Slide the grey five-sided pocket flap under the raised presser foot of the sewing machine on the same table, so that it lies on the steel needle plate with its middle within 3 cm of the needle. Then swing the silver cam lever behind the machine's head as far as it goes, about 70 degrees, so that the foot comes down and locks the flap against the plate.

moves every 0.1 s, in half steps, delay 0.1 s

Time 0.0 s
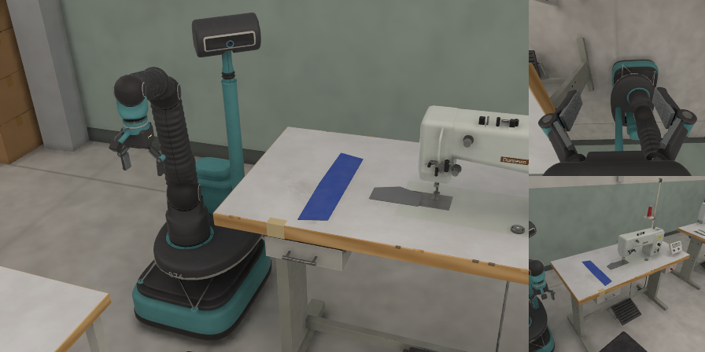C530 R406705620500600500408500539096e411684709

hold
R500494500
R500482500e500482500
R500466500e500464500
R500452500e500454500
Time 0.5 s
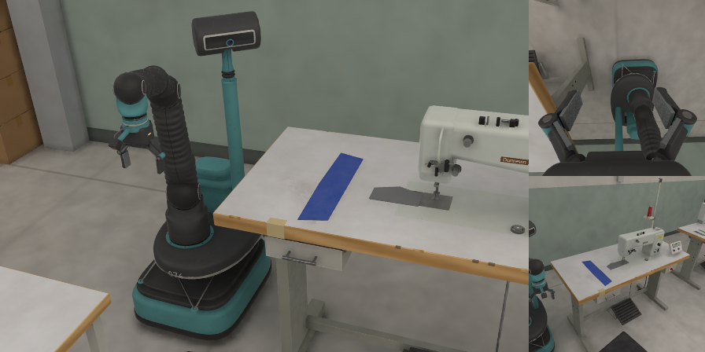C530 R406701620500600500408500539096e411681709

R500446500e500456494
R500448500e500458497
R500456500e500458500
R500460500e500458503
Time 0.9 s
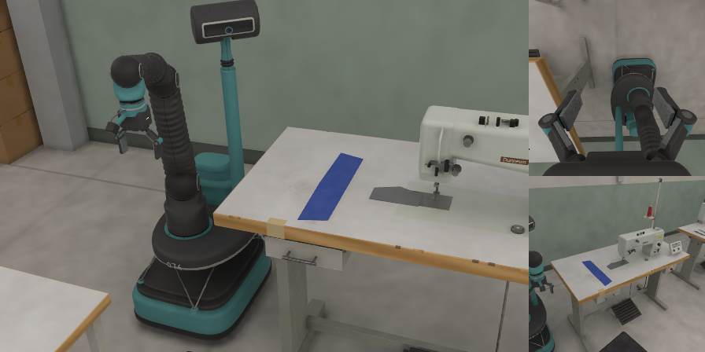C530 R406690620500600500408500539096e411672708

R499460501e500458503
R499466501e500458506
R500482500e500466506
hold
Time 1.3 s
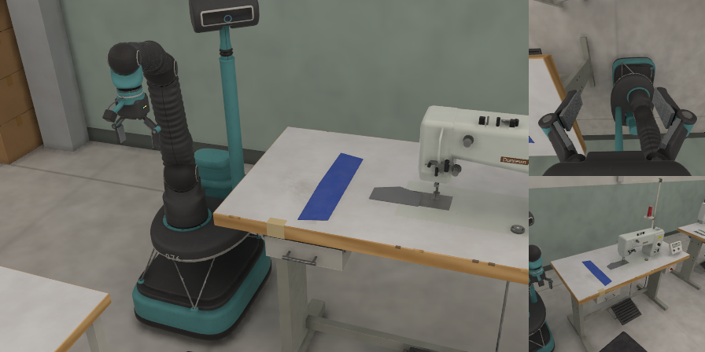C530 R406684620500600500408500539096e411663709

hold
hold
hold
hold
R524504498494486500460
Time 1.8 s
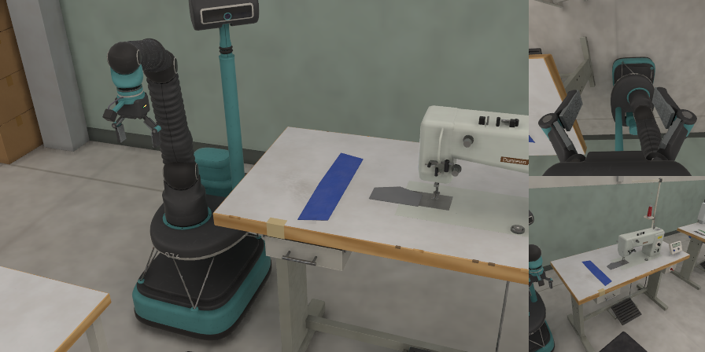C530 R406684620500600500408500539096e411663709

R549508495490472501460
R569512495487462501460
R579516494484456502500
R593518494482450502460
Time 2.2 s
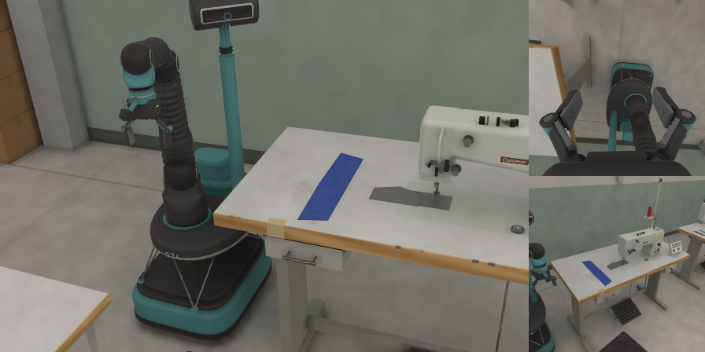C530 R417686619500600493402501519083e413662714

R605520491482444502460
R613522491479438502460
R622524491476434504460
R630524491473432504460
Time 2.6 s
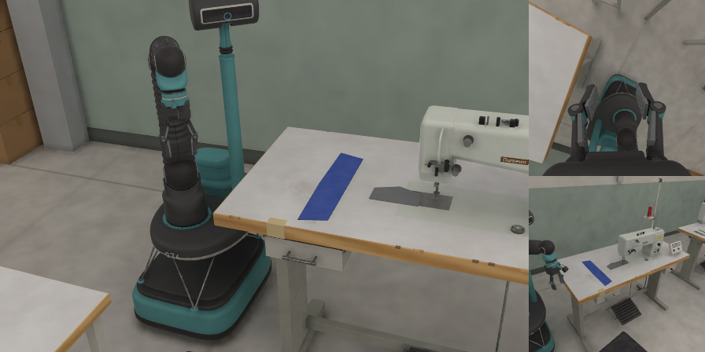C530 R440691617503598480403498477043e414662719

R637526489472428506465
R641526491470426507500
R647526491469426509500
R650528491468426507500
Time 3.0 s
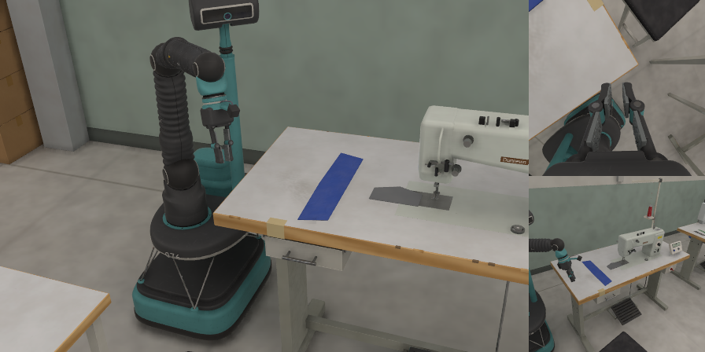C530 R469696615512593464427483434006e417662718

R650528491466426509500
R648528492463426509500
R648528495463428509500
R646526495462432507500
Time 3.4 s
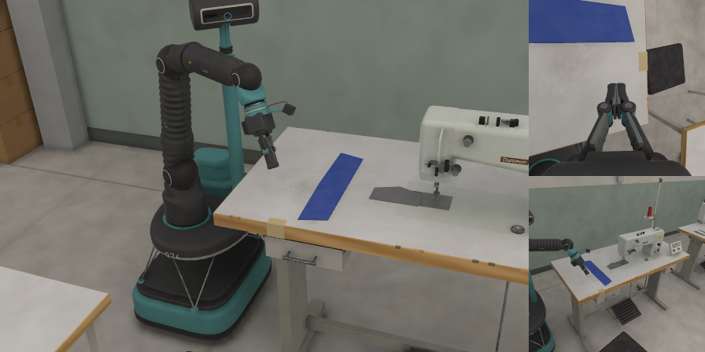C530 R500702613527584453471460413000e423663714

R641526494462434507500
R634526495462438507500
R629526498460442506500
R620524498462448504500
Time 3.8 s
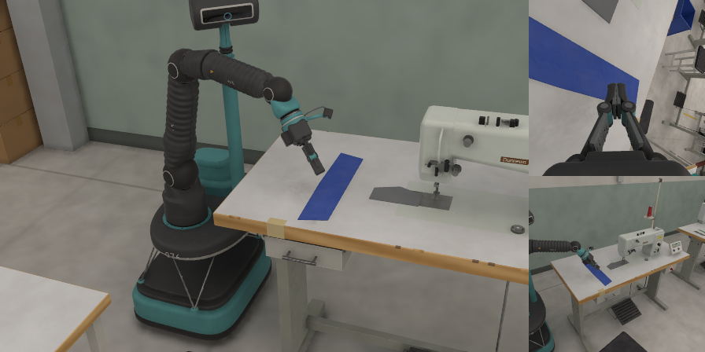C530 R529708612545573448514437423000e433666707

R612524498465452504500
R600522498466456503500
R588520497469462503500
R575516498473470502500
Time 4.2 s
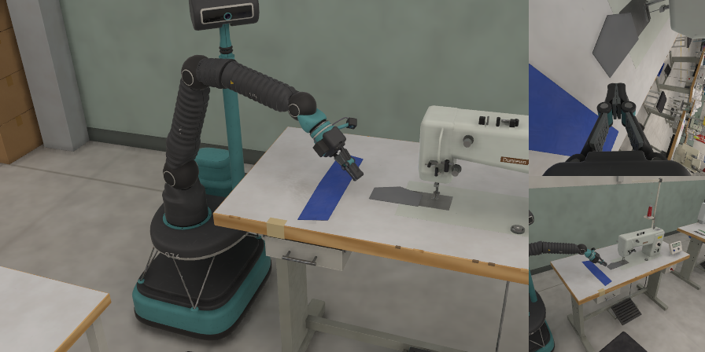C530 R552713612560562449538422450000e443670702

R561512498477476500500
R535506498487484499500
hold
hold
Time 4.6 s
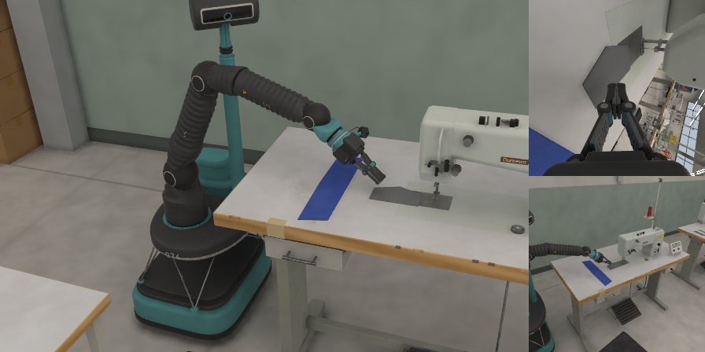C530 R562715612567556451545417467000e448672699

hold
R492514500
R484526502
R487530501
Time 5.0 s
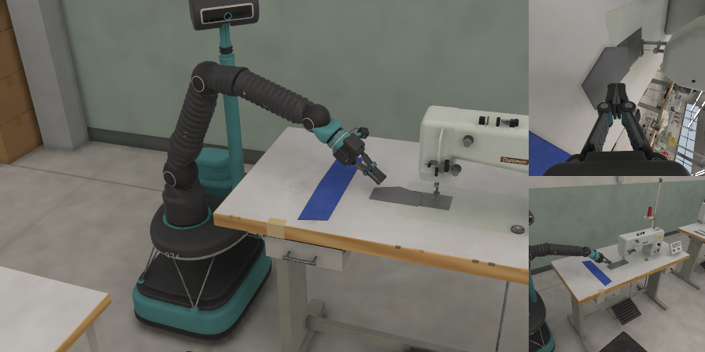C530 R561717612567556451545417467000e447672700

R494524500
R499520499
R500514500
R499510501
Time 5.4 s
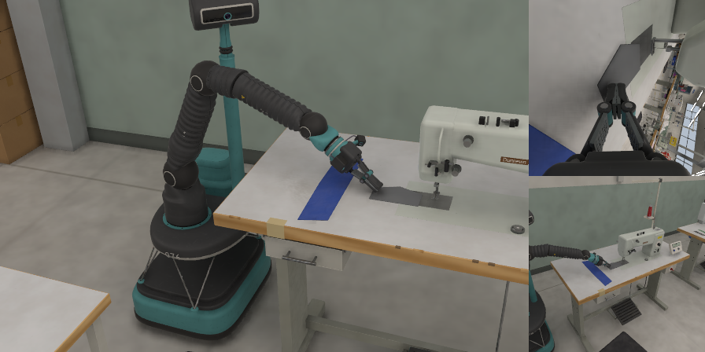C530 R560722612567556451545417467000e447672699

hold
R500504500
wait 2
R507508496
R516510493500500500500
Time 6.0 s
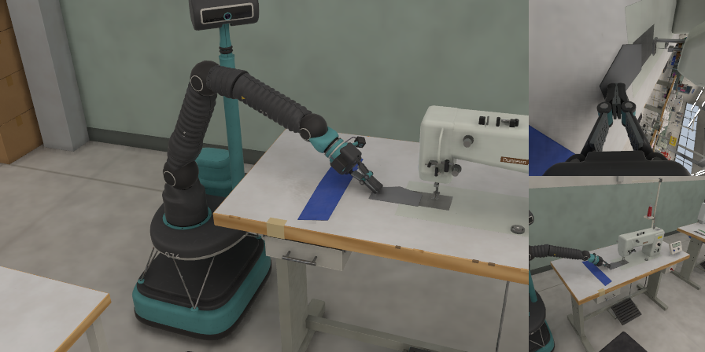C530 R560722612567556451545417467000e447672699

R528512489499500499500
R537512483
R542512480499500499500
R547512479
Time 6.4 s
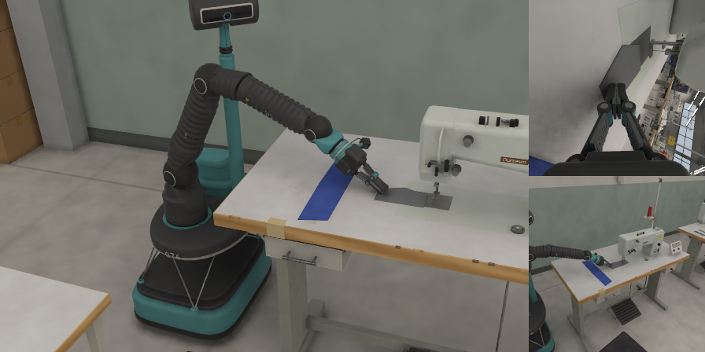C530 R565722609568554450544416468000e452675696

R548512480499498499500
R547512479
R547512479500500497500
R547512479500500497500
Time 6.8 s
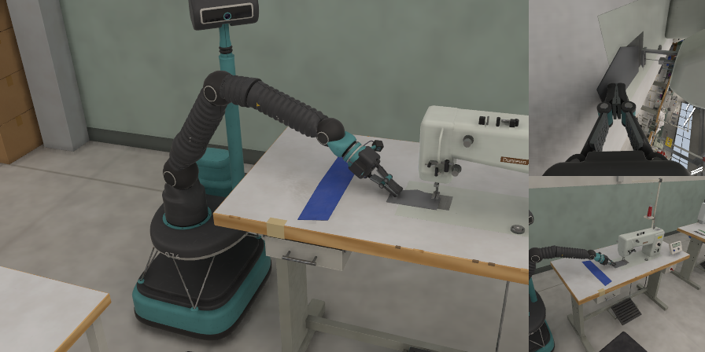C530 R575722605569553450543415469000e459680692

R545512477499500499500
R542512480499500499500
R537512483499500499500
R530512487499498499500
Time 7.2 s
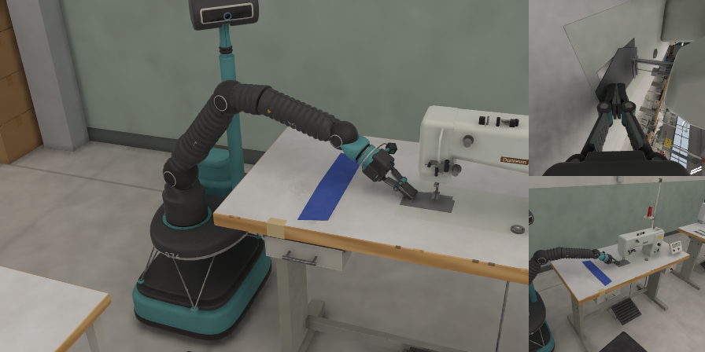C530 R583722601570551449541414470000e465686688

hold
R508512497
hold
hold
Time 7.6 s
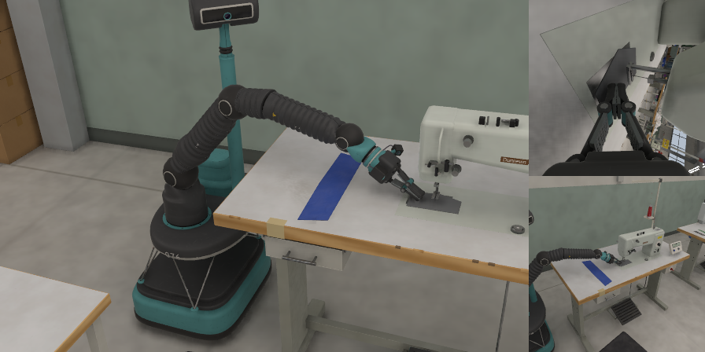C530 R585722600571549449540413471000e467687687

hold
R506496503500502500500
R510482513
R514466534497502494500
R516456549493506490500
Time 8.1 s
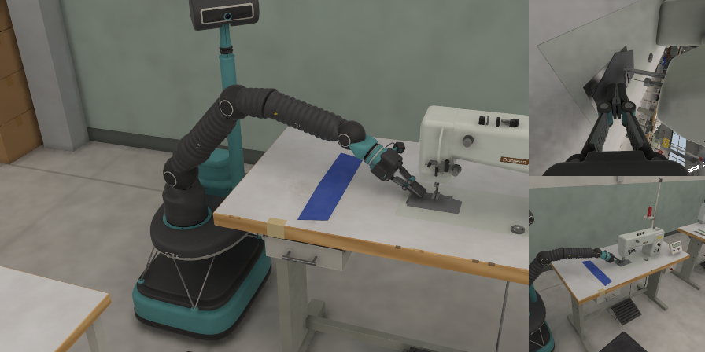C530 R587719603571548448539412472000e467686689

R516458549490508487500
R516464544490508487500
R513468538490508487500
R512466537489508486500
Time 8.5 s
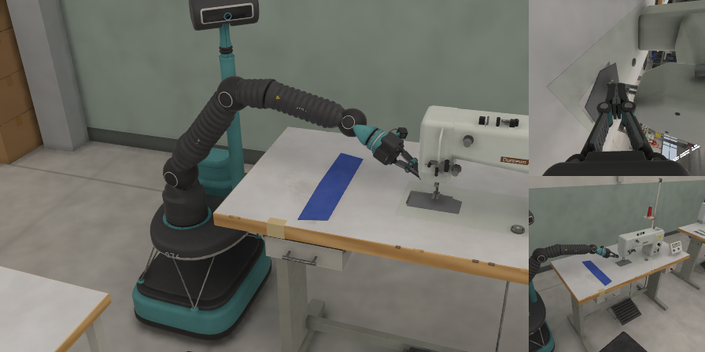C530 R590711613571538441529407476000e466682696

R510462532487508485500
R510458527487508485500
R509452525487508485500
R511436525483510483500
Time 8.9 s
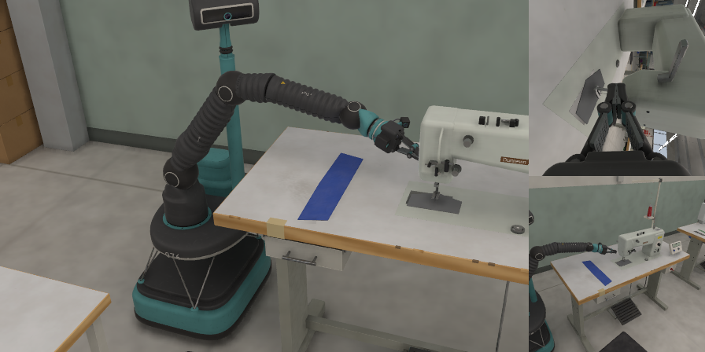C530 R593703619571524434518403483000e465680700

R514416528479514479500
R519404527480514480500
R526406520484510485500
R537426505490506490500
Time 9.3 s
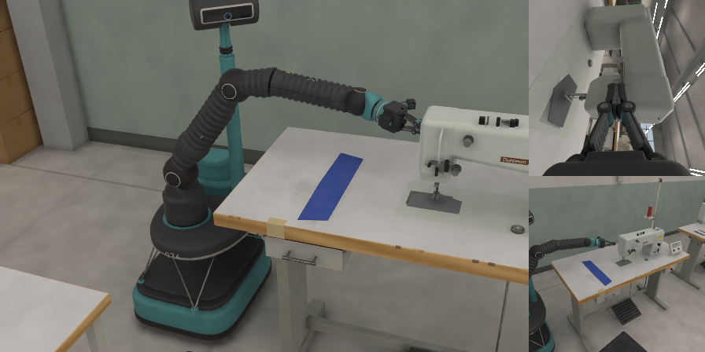C530 R597684624567506426504400495000e468681704

R548454488
R549484481
R542508480
R530522487
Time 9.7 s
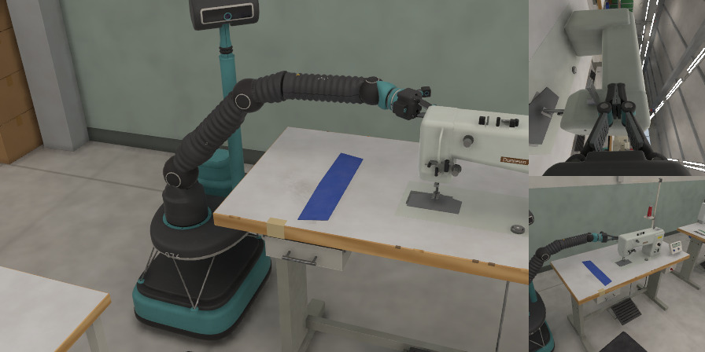C530 R606679622566504425503400497000e479691700

R517530494
R507532504
R503532508
R503532508
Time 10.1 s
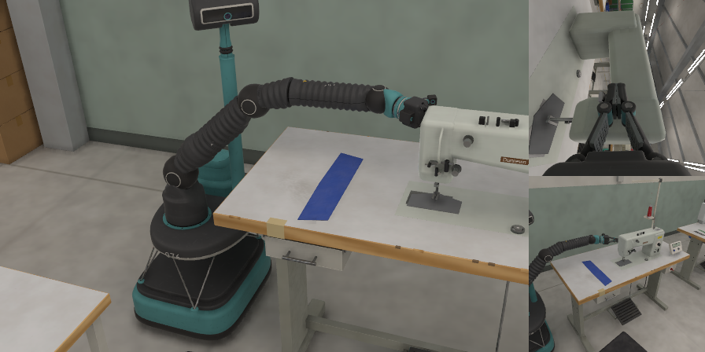C530 R609686622566504425502400497000e480692700

R501534504
R499534499
R494532492
R493528487
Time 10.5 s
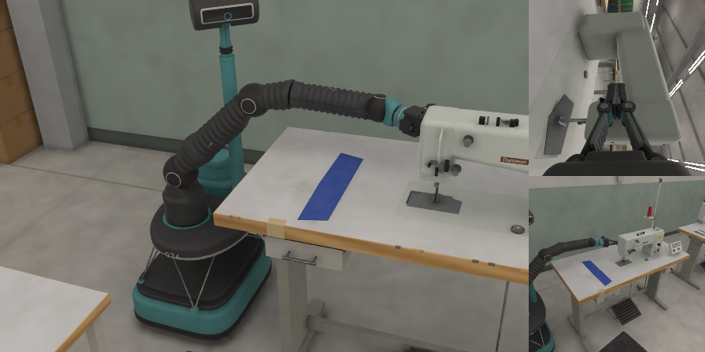C530 R608693621566503425502400497000e480692700

R493524484
R494514489
hold
hold
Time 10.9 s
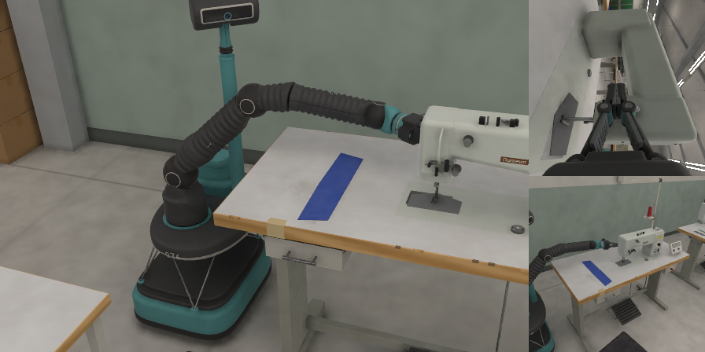C530 R608696620567503425502400498000e480692700

hold
R489496517
R478490540500500500540
R466482560500500500540
R464480571500500500540
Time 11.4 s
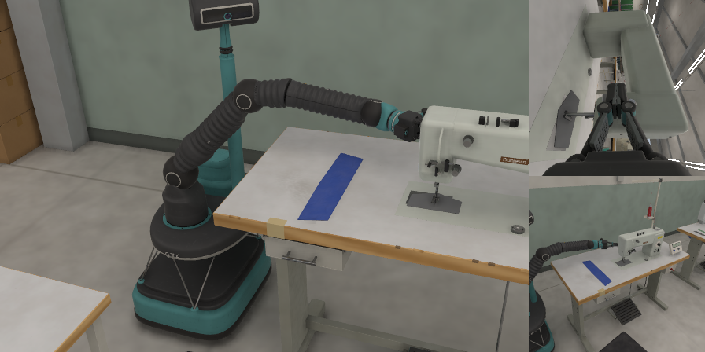C530 R604694627567503426502400498001e475686704

R462480575501502501540
R464480574501500501540
R468482564500500500540
R475486551500500500540
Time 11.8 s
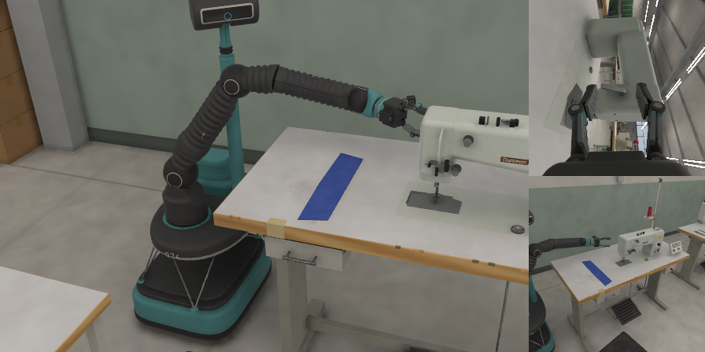C530 R596690642567503425502400498069e465678712

R487492530501500501527
hold
hold
hold
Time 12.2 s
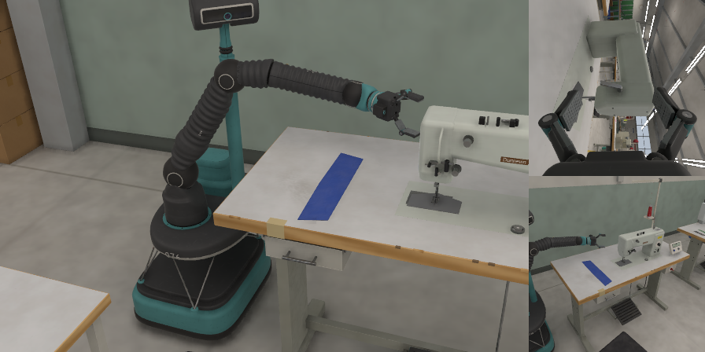C530 R595689645567504425503400497096e463676713

hold
hold
R499500501
hold
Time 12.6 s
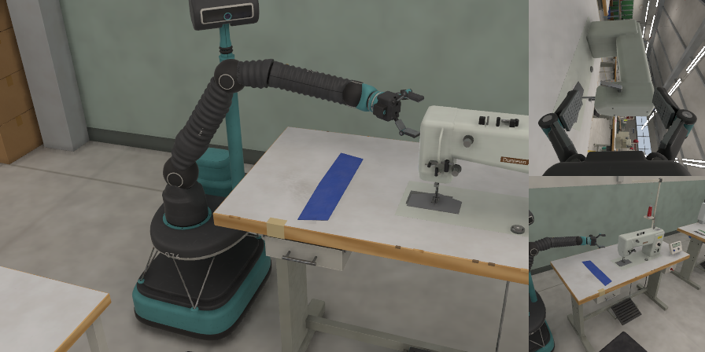C530 R595689645567504425503400497096e463676713

hold
hold
hold
hold
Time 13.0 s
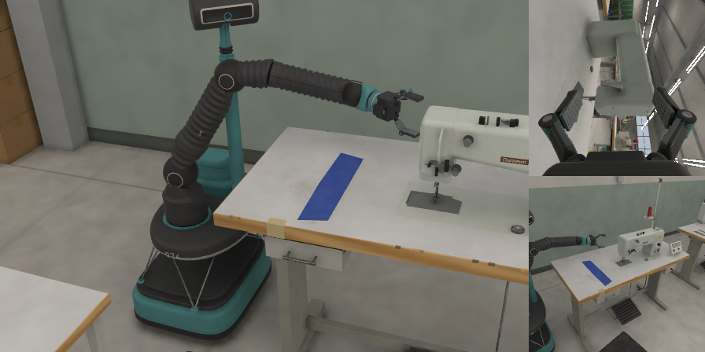C530 R595689645567504425503400497096e463676714

done
